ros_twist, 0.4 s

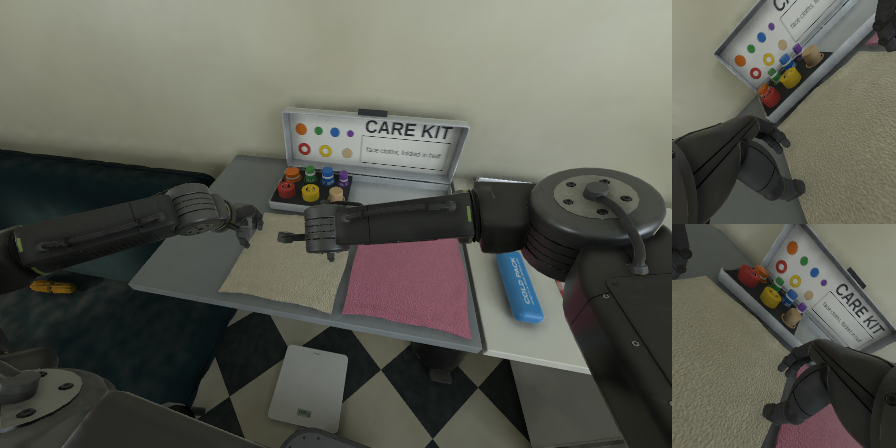R 486 130 48, 4 0 -100, 100 7 4, 44, tips 13 11 105, 20 67 106, 5 67 105, -8 34 56, -18 33 50. L 470 330 45, 4 0 -100, -100 -6 -4, 44, tips 13 -11 105, 20 -67 105, 5 -67 105, -8 -34 56, -17 -33 50. Base. Head 16 46. Camera 131 25 509, 67 19 -72, 28 -96 0

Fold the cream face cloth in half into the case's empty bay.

right_twist: {linear: {x: 0.001, y: -0.001, z: -0.042}, angular: {x: 0.00, y: 0.00, z: 0.00}}
right_gripper: {position: 0.044}
right_thumb: {thumb_x: 0.000, thumb_y: 0.000, thumb_z: 0.000}
right_index: {index_x: 0.000, index_y: 0.000, index_z: 0.000}
right_middle: {middle_x: 0.000, middle_y: 0.000, middle_z: 0.000}
right_ring: {ring_x: 0.000, ring_y: 0.000, ring_z: 0.000}
right_little: {little_x: 0.000, little_y: 0.000, little_z: 0.000}
left_twist: {linear: {x: 0.003, y: 0.000, z: -0.035}, angular: {x: 0.00, y: 0.00, z: 0.00}}
left_gripper: {position: 0.044}
left_thumb: {thumb_x: 0.000, thumb_y: 0.000, thumb_z: 0.000}
left_index: {index_x: 0.000, index_y: 0.000, index_z: 0.000}
left_middle: {middle_x: 0.000, middle_y: 0.000, middle_z: 0.000}
left_ring: {ring_x: 0.000, ring_y: 0.000, ring_z: 0.000}
left_little: {little_x: 0.000, little_y: 0.000, little_z: 0.000}
cmd_vel: {linear: {x: 0.000, y: 0.000}, angular: {z: 0.000}}
head: {pan: 0.00, tilt: 0.00}
